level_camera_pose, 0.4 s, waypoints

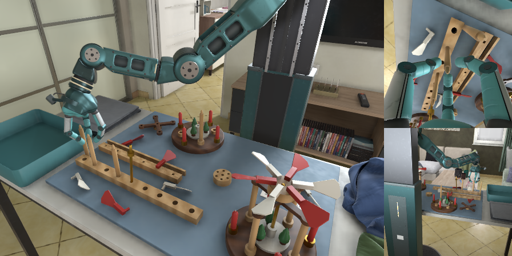R -316 426 648, 1 100 0, 65 -1 76, 30, tips 0 -23 152, 20 12 152, -20 12 152. Base. Camera 566, 0 52 86, 100 -1 0
R421606412501600500565499576030t500500500i500500500m500500500 B500500500

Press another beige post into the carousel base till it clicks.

R421616412500600500565499576016t500508500i494497500m506496500
